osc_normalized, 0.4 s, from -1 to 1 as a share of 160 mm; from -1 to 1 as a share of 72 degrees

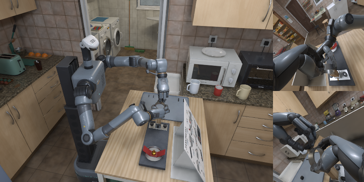R 590 -205 220, 6 95 -31, 100 -6 0, 61, tips 17 8 124, 27 85 125, 6 86 125, -13 42 57. L 589 -198 283, 0 0 -100, -28 96 0, 25, tips 18 -27 123, 25 -68 124, 6 -68 124, -13 -41 64. Base. Camera 551 -1178 1005, -10 82 -56, 99 12 0

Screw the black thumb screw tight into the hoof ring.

[0.000, 0.000, 0.000, 0.000, 0.000, 0.000, 0.03, 0.000, 0.000, 0.000, 0.000, 0.000, 0.000, 0.000, 0.000, 0.000, 0.000, 0.000, 0.000, 0.001, 0.001, 0.003, 0.001, -0.001, 0.015, 0.40, -0.001, 0.013, 0.001, 0.000, -0.007, 0.000, 0.000, -0.013, 0.000, 0.000, 0.000, 0.000, 0.000, 0.000, 0.000]
